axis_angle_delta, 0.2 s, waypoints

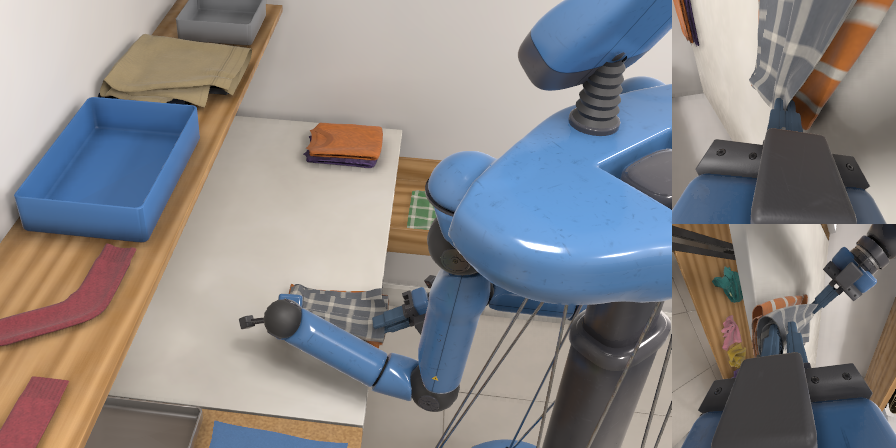R 331 156 807, 51 75 -43, 19 39 90, 13. L 465 293 807, 55 -49 -68, -51 45 -73, 4. Base. Camera -619 1016 2083, 63 -48 -62, -60 -80 2

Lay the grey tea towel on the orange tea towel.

right position: 0.0 0.0 0.0; rotation: -0.38 -0.32 0.87 0.1; gripper: 1.8
left position: 0.0 0.0 0.0; rotation: 0.06 0.04 1.00 0.1; gripper: 1.6
base: 0.0 0.0 0.0
